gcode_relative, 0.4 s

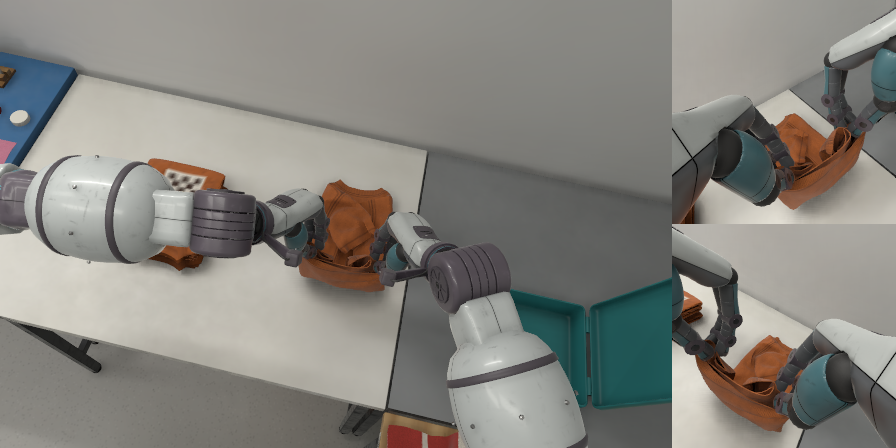R 691 -442 178, -5 26 -97, 99 14 -2, 0, tips 23 52 151, 31 70 155, 6 66 152. L 694 -316 184, -9 -25 -96, -96 29 1, 0, tips 23 -53 151, 30 -71 154, 6 -67 152. Base. Camera 311 -360 986, 48 1 -88, 15 -99 7

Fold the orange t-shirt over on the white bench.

T1 G91 G1 X47.1 Y-2.1 Z12.2 A-0.3 B3.5 C0.6 S0.0
T2 G91 G1 X46.8 Y-2.6 Z11.4 A1.3 B3.6 C-1.0 S0.0
